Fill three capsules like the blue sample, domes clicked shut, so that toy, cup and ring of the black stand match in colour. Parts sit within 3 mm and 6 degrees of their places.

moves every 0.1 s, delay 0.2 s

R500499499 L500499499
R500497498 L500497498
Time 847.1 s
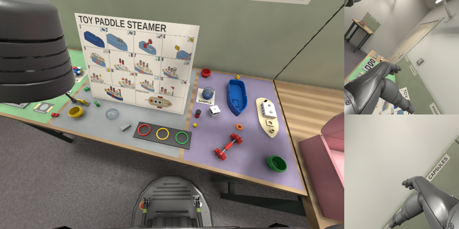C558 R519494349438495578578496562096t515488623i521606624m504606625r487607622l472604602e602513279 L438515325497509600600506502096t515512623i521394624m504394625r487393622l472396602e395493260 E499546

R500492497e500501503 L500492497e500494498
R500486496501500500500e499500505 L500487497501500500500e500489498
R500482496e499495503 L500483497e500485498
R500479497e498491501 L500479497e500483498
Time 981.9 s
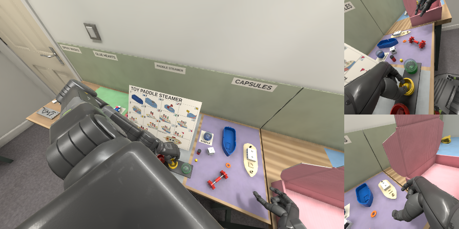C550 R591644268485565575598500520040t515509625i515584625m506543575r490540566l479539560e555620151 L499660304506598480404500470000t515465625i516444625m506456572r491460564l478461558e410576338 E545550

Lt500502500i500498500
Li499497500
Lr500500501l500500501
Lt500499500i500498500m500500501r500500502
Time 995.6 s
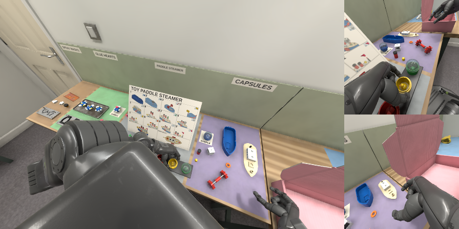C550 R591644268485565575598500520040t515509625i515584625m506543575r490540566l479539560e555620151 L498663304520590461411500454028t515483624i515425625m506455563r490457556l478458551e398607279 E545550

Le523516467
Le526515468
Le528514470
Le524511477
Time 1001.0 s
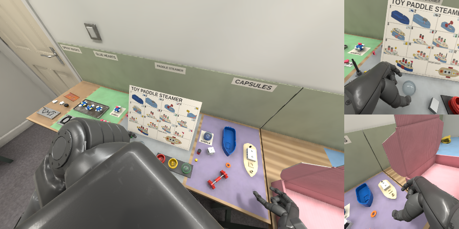C550 R591644268485565575598500520040t515509625i515584625m506543575r490540566l479539560e555620152 L443660332570572503504500400040t515491624i515416625m506457574r490460566l479461559e414604233 E545550

L507512501
L503507501
hold
hold
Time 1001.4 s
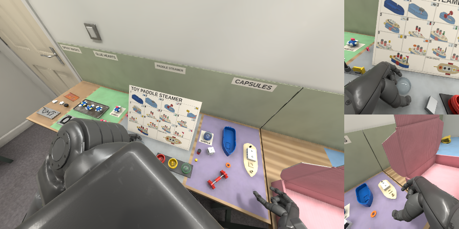C550 R591644268485565575598500520040t515509625i515584625m506543575r490540566l479539560e555620152 L448666332570572503504500400040t515491624i515416625m506457574r490460566l479461559e416607234 E545550

hold
hold
hold
L500500501
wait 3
Lt500494500i500505500
hold
Li500505500
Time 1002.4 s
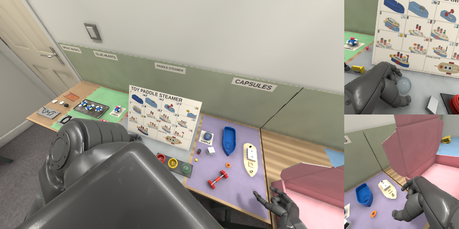C550 R591644268485565575598500520040t515509625i515584625m506543575r490540566l479539560e555620152 L449667332570572503504500400040t515491624i515416625m506457574r490460566l479461559e416608234 E545550

Lt500496500i500505500
Li500505500
Lt500501500i500501500
Lt500497500i500503500r500500499
Lt501492499i501507499m500500497r500500497l500499498
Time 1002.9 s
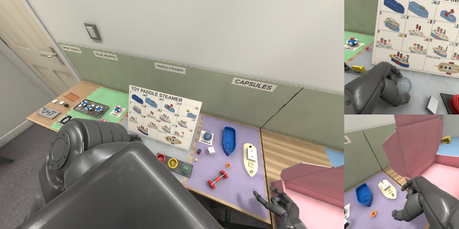C550 R591644268485565575598500520040t515509625i515584625m506543575r490540566l479539560e555620152 L449667332570572503504500400031t515486624i515423625m506457574r490460566l479461559e416608234 E545550

Lt501488499i501511499l501500497
Lm500500497r500500497l501500497
L501496501t500488499i501512499m500500497r500500497l501500498
L501489501i501512498m500500497r500500497l500500498
L503481500500501501500m500500497r500500497l500500498
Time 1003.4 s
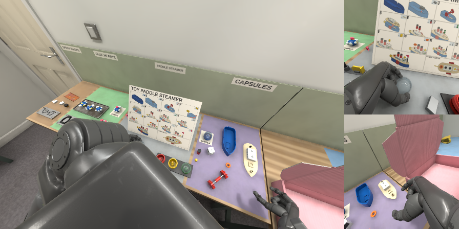C550 R591644268485565575598500520040t515509625i515584625m506543575r490540566l479539560e555620152 L449667332570572503504500400029t515484624i515424625m506456571r490460563l479461556e416608234 E545550

L507473498500503501500m500500497r500500497l500500498
L516472493500508500500
L530477487500514500500t501487498m500500497r500499497l500499498
L540482483500518500500
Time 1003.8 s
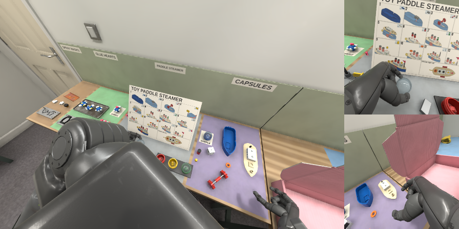C550 R591644268485565575598500520040t515509625i515584625m506543575r490540566l479539560e555620152 L451658331569572501500501400029t515484624i515425625m506456567r490460559l479461554e413604233 E545550

L542486483500519499500
L543488483500519499500m500499498r500499499l500499499
L543490482499519500500
L541492483499518500500
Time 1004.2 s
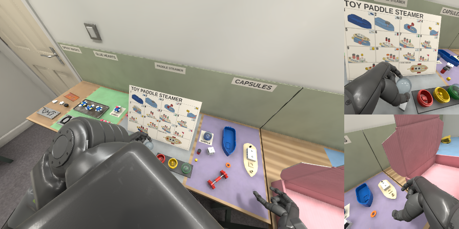C550 R591644268485565575598500520040t515509625i515584625m506543575r490540566l479539560e555620152 L465651324567572485477501403028t515484624i515425625m506456564r490459557l478460552e409601235 E545550

L539494484500517500500r499499499l500499499
L534496486500516500500
L528498488500513500500
L520499492500509500500
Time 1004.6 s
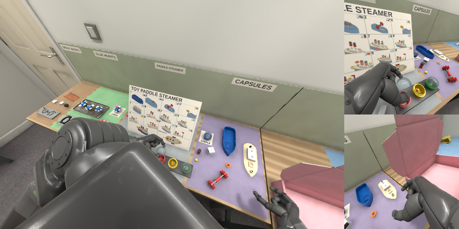C550 R591644268485565575598500520040t515509625i515584625m506543575r490540566l479539560e555620152 L485648314559572465449500414029t515484624i515425625m506455563r490458556l478458551e406604243 E545550

L513499495500505500500
L507499498500503500500
hold
hold
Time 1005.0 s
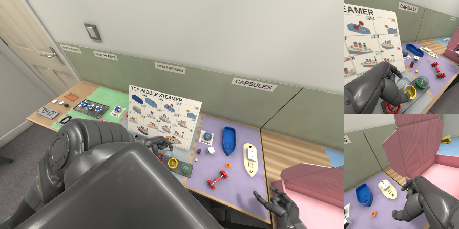C550 R591644268485565575598500520040t515509625i515584625m506543575r490540566l479539560e555620152 L492648310555572458439500421029t515484624i515425625m506455563r489458556l478458551e406608249 E545550

hold
L506505497e500499498
L511511492e498497500
L513514489e500498498
L512515489e501500498
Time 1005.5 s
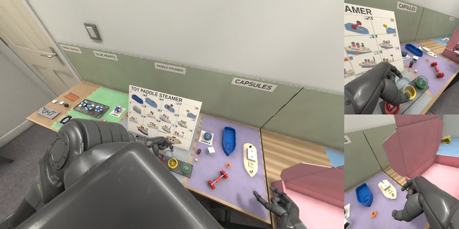C550 R591644268485565575598500520040t515509625i515584625m506543575r490540566l479539560e555620152 L493649309554572457438500421029t515484624i515425625m506455563r489458556l478458551e406608250 E545550

L509515493e501501499
L504513497
L502510500
L501506501
